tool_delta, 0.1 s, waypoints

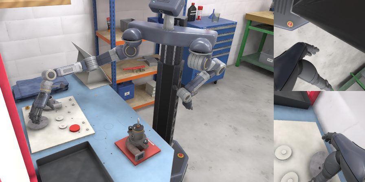R -501 786 1037, 2 100 -1, -28 0 -96, 96, tips 15 -25 116, 21 119 117, 4 120 117, -12 120 114, -28 116 93. L 435 860 1382, 74 14 66, 27 -96 -10, 96, tips 15 12 123, 21 -106 124, 4 -106 125, -13 -107 122, -28 -104 102. Base. Camera 869, 2 50 86, 100 -3 0

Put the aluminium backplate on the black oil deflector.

R442499517499494501500t500500500i500501500r500500500l500500500 L499500500500499500500 B500500500
